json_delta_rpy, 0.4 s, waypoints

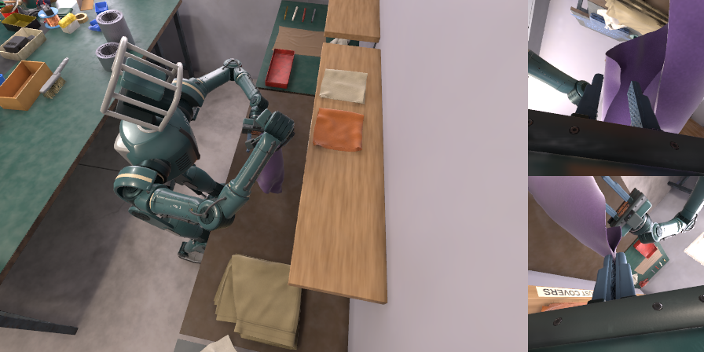R 443 7 1210, -18 60 -78, -80 38 47, 2. L 371 58 1019, 7 -97 -24, 98 11 -14, 33. Base. Camera 524 -611 1929, -9 52 -85, 99 17 0

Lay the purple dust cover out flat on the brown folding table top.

{"right": {"position": {"x": 0.0, "y": 0.0, "z": 0.1}, "grip": 0.04}, "left": {"position": {"x": -0.3, "y": -28.1, "z": -11.7}, "grip": 0.25}, "base": {"forward": 0.0, "left": 0.1, "turn_left": 0.0}}
